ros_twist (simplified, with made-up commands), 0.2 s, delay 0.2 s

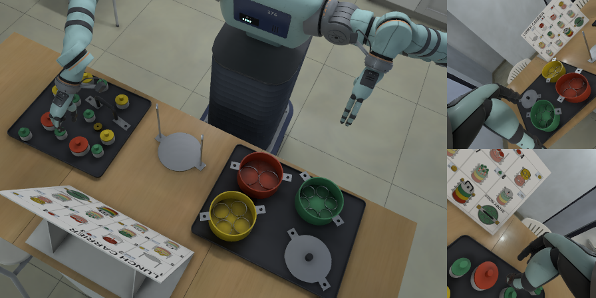R 692 -361 134, 0 0 -100, 98 -21 0, 17, tips 13 19 104, 13 60 105, 5 37 62. L 410 337 312, 0 0 -100, -100 0 0, 81, tips 13 10 103, 18 -89 104, 3 -90 105. Base. Camera 1118 222 1125, -48 -13 -87, -40 91 8

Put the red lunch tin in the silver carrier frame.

right_twist: {linear: {x: 0.004, y: 0.021, z: -0.117}, angular: {x: 0.00, y: 0.00, z: 0.00}}
right_gripper: {position: 0.017}
right_thumb: {thumb_x: 0.000, thumb_y: 0.000, thumb_z: 0.000}
right_index: {index_x: 0.000, index_y: 0.000, index_z: 0.000}
right_middle: {middle_x: 0.000, middle_y: 0.000, middle_z: 0.000}
left_twist: {linear: {x: 0.043, y: -0.057, z: -0.084}, angular: {x: -0.11, y: -0.29, z: -0.39}}
left_gripper: {position: 0.061}
left_thumb: {thumb_x: 0.001, thumb_y: -0.032, thumb_z: -0.001}
left_index: {index_x: 0.000, index_y: 0.034, index_z: -0.001}
left_middle: {middle_x: 0.000, middle_y: 0.034, middle_z: 0.000}
cmd_vel: {linear: {x: 0.000, y: 0.000}, angular: {z: 0.00}}
